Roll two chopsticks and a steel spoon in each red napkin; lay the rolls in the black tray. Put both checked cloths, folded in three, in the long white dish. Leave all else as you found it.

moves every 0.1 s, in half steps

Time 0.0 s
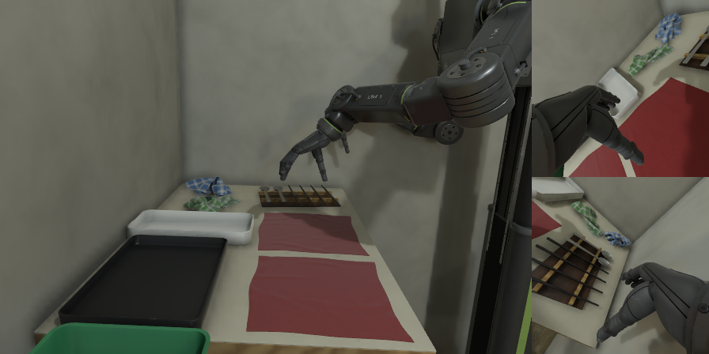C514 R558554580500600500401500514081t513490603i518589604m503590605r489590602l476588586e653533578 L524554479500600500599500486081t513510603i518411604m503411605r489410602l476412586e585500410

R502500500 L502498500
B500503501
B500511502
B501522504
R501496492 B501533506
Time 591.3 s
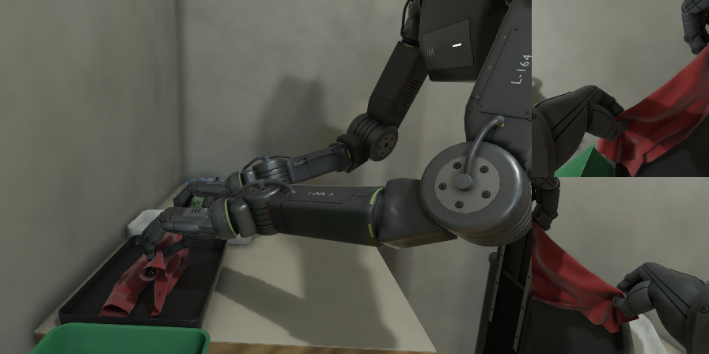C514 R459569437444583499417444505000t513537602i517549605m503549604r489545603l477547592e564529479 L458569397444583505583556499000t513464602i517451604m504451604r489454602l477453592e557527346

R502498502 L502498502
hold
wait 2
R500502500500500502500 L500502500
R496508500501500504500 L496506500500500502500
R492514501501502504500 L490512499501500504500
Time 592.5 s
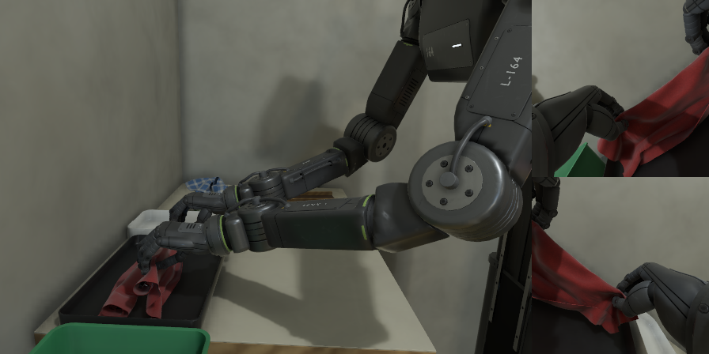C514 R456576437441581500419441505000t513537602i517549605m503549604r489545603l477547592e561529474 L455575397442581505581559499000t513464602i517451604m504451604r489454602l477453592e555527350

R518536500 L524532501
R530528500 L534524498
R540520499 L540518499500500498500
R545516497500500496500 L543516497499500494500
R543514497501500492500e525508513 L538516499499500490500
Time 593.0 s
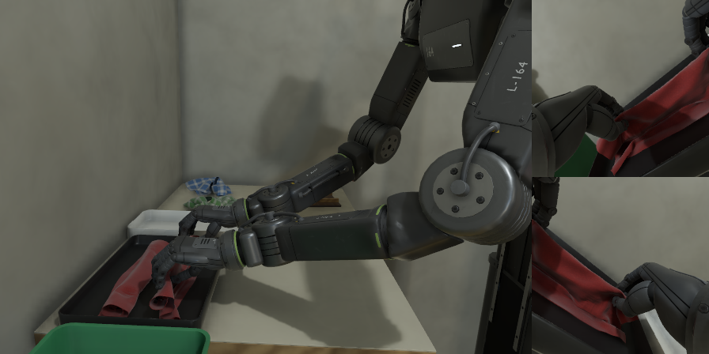C514 R462582436442581499419442505000t513537602i517549605m503549604r489545603l477547592e565530474 L461581397442582505582558499000t513464602i517451604m504451604r489454602l477453592e559529350

R538510499500500486500e522506515 L534514498500502486500
R530508502500500484500 L526510499500502484500
R520504500498500482500 L518506500500502484500
R514504500498500482500 L512506499498500484500
R510502499500498482500 L510504499498500482500
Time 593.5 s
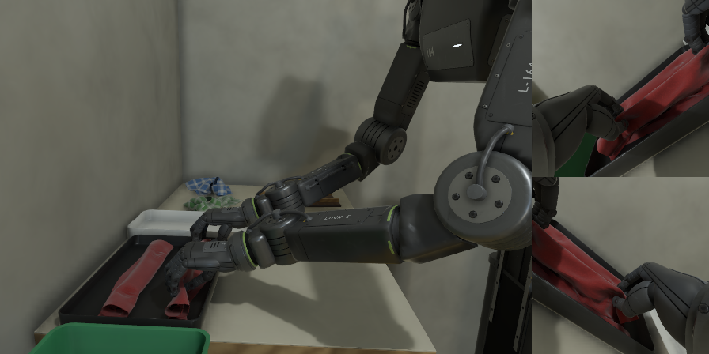C514 R468584436450587499414450505000t513537602i517549605m503549604r489545603l477547592e568531476 L467584396451587505587549498000t513464602i517451604m504451604r489454602l477453592e561529347

R508502501500498482500 L508502501498500482500
R506500501500498482500 L506500501500502482500
R506500499498500484500 L504500500500502484500
R504498499500500486500 L504500500499500488500
R502498498499500490500 L504498500499500490500
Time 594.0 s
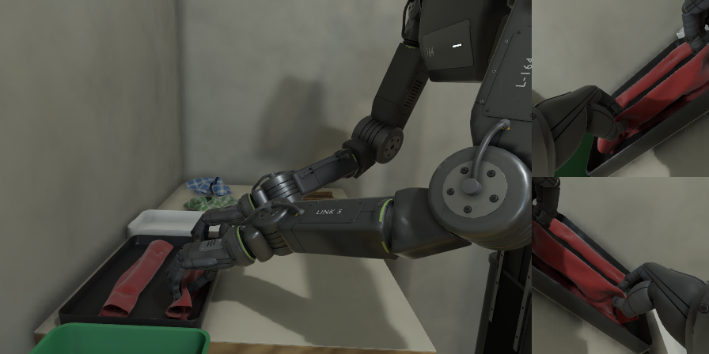C514 R470585436462593499407463505000t513537602i517549605m503549604r489545603l477547592e567530478 L468585396463593505593537498000t513464602i517451604m504451604r489454602l477453592e559527345

R502498500
R502498502499500496500 L502498500500500496500
L502498500500500498500
hold
hold
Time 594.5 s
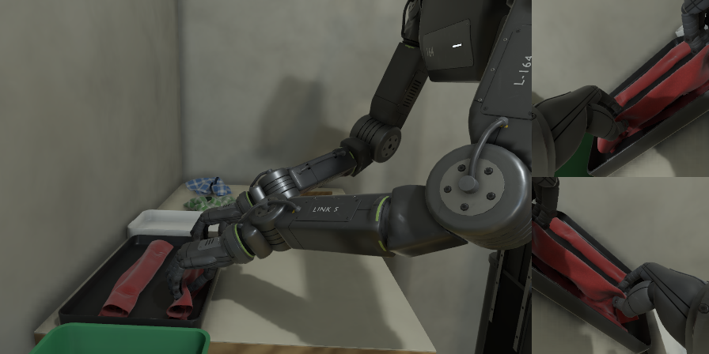C514 R470585436466594498406466505000t513537602i517549605m503549604r489545603l477547592e566530479 L468585396466594505594534498000t513464602i517451604m504451604r489454602l477453592e558527344

hold
Re489494509
R502498498e468484528
Re448472544
Re437462551
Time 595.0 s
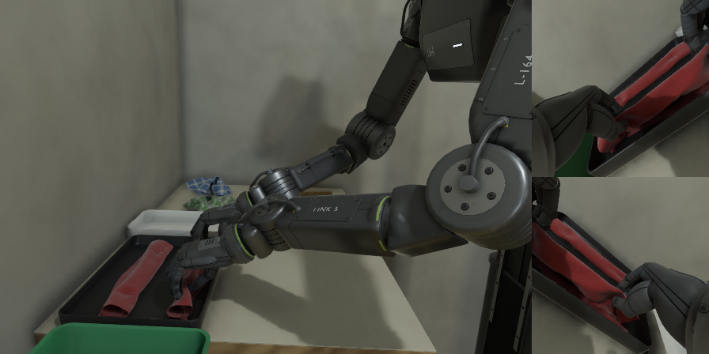C514 R470584436465594498406466505000t513537602i517549605m503549604r489545603l477547592e562528482 L468585396466594505594534498000t513464602i517451604m504451604r489454602l477453592e558527344

R501500504e432456546
Re431452540
Re430448532
Re429446521
Re428444513
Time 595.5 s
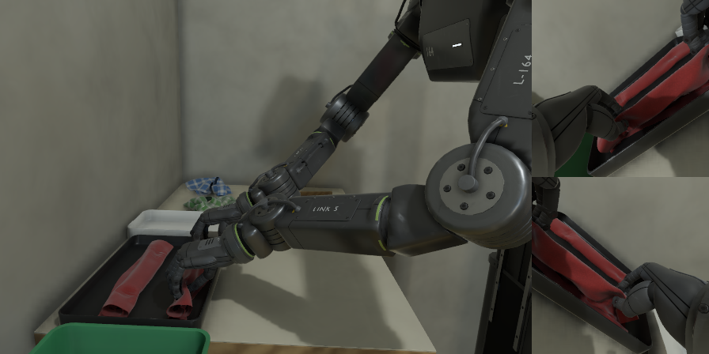C514 R470585436465594498406465505000t513537602i517549605m503549604r489545603l477547592e548518490 L468585396466594505594534498000t513464602i517451604m504451604r489454602l477453592e558527345

Re429442503
R502496502502500500500e442450499 L500496500
R502490502502500502500e464466500 L500490500500500502500
R502482502501500504500 L500482500499500506500
R502474500499500506500 L500474500501500510500
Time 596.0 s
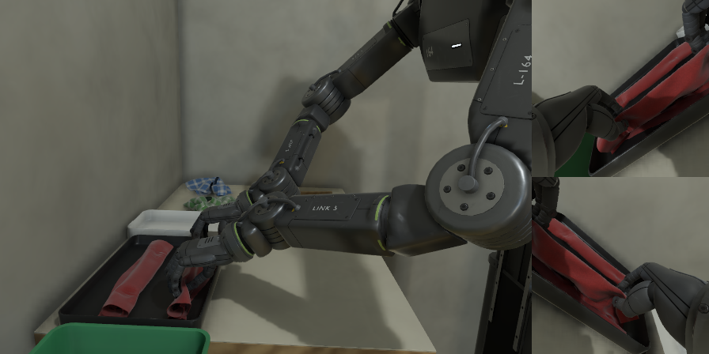C514 R469583436464593499407464505000t513537602i517549605m503549604r489545603l477547592e537509492 L468584396465594505594535498000t513464602i517451604m504451604r489454602l477453592e558527344

R498466500501498510500 L498466502501500512500
R494460499500498514500 L492460501500500516500
R486456500502500518500 L486456500500498518500
R478458499500500520500 L478456501500498520500
R468462500502500520500 L469460502502498520500
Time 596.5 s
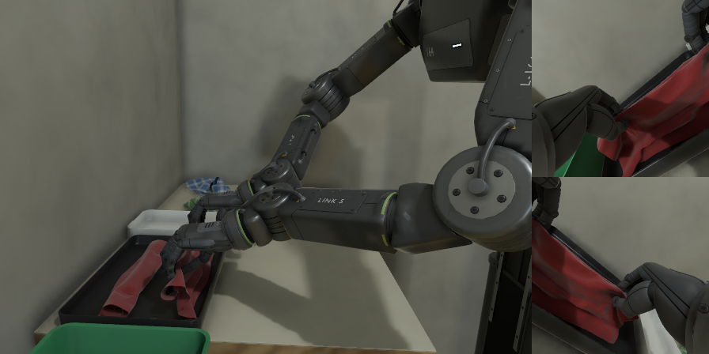C514 R467575436455589499411455504000t513537602i517549605m503549604r489545603l477547592e537508494 L465575396455589504589545498000t513464602i517451604m504451604r489454602l477453592e559527344

R460468501502500520500e488494486 L462464501502500520500e483496510
R454476500500502518500e485494478 L457472503502500518500
R451484502500500516500 L453478502500500516500
R449492502500500514500 L449486502501500512500
R447494502501500512500 L447490502501500512500
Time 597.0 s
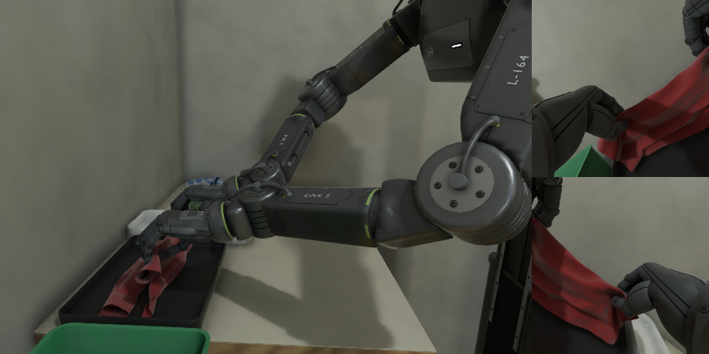C514 R456571436444583499417444504000t513537602i517549605m503549604r489545603l477547592e535507490 L455570397444583505583556499000t513464602i517451604m504451604r489454602l477453592e555526347

R447496504501500510500 L447494504501500510500
R447498502499500508500 L447494502501500508500
R447498502499500508500 L447496502499500506500
R447500504 L447496502499500506500
R445500501 L447498502
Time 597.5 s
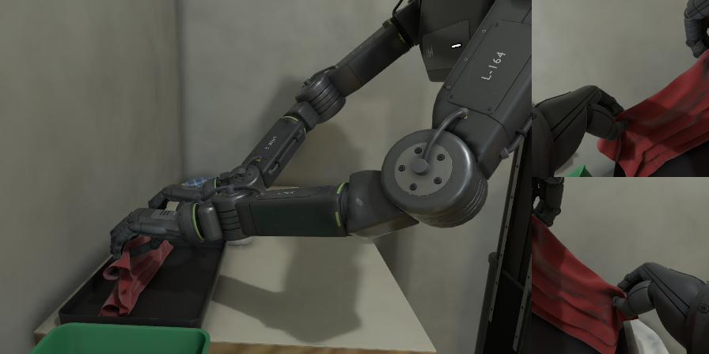C514 R444571437439579499421439504000t513537602i517549605m503549604r489545603l477547592e533507481 L443569397439579505579561499000t513464602i517451604m504451604r489454602l477453592e547524354

R445502501 L447500502
R449508502 L449504502
R456514501 L453508502
R468512502e511498362 L464510502
R484504502502502500500 L480506502
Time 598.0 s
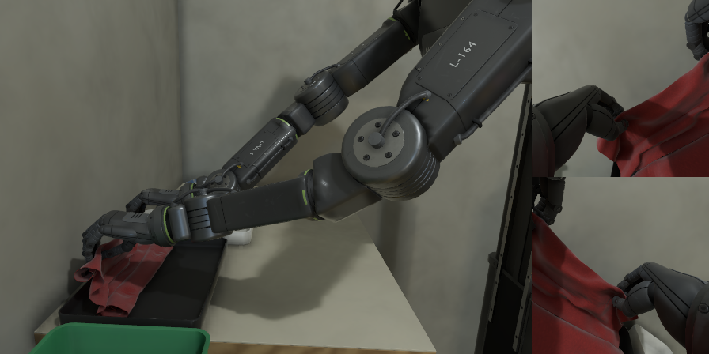C514 R433574437439579499421439504000t513537602i517549605m503549604r489545603l477547592e531507463 L432571398438579505579562499000t513464602i517451604m504451604r489454602l477453592e538519363

hold
hold
R506494503
hold
R504496502500500502500 L502496500
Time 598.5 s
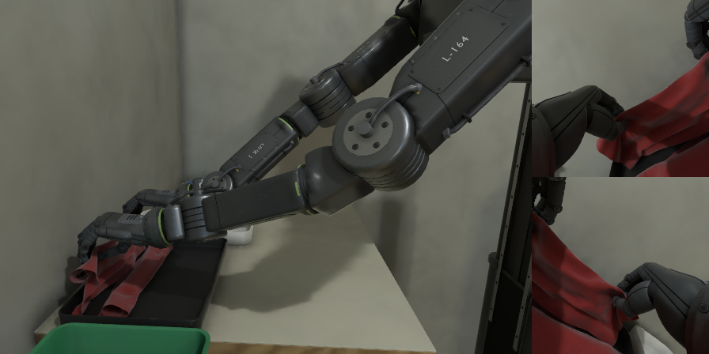C514 R432574437439579500421439505000t513537602i517549605m503549604r489545603l477547592e533507455 L431571398438579505579562499000t513464602i517451604m504451604r489454602l477453592e536517365

hold
hold
hold
hold
hold
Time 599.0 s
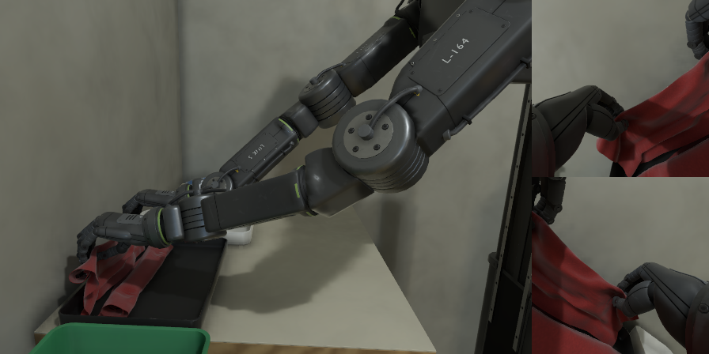C514 R432574437438579500421438505000t513537602i517549605m503549604r489545603l477547592e533507455 L431571398439579505579562499000t513464602i517451604m504451604r489454602l477453592e536518364

hold
L506496501
hold
hold
hold
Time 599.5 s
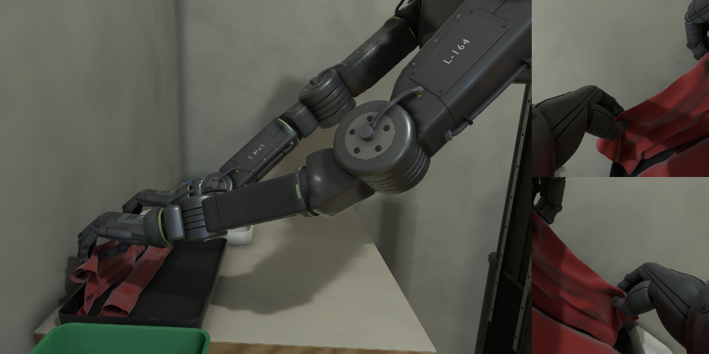C514 R432574437438579500421438505000t513537602i517549605m503549604r489545603l477547592e533507455 L431571398439579505579562499000t513464602i517451604m504451604r489454602l477453592e537518364

L500508500
L498516500
L500514502
hold
L504500500
